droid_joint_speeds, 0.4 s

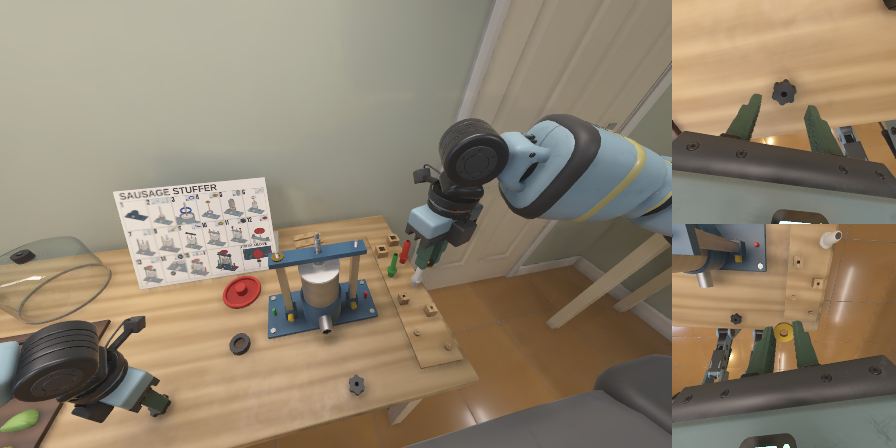R joints 119 56 -85 120 98 -98 49, 419 -248 1040, 0 0 -100, 27 -96 0, 22. L joints 117 66 -124 125 73 -65 38, 364 319 826, 0 0 -100, -40 -92 0, 54. Torso joints 442. Base. Head -12 40. Camera 177 -18 1364, 75 -16 -64, -21 -98 0

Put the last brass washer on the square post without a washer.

[0.02, -0.69, 0.03, -0.65, -0.03, -0.05, 0.05, 0.84, 0.00, 0.00, 0.00, 0.01, 0.00, 0.00, 0.00, 0.51, 0.000, 0.000, 0.000, 0.000, 0.00, 0.00]
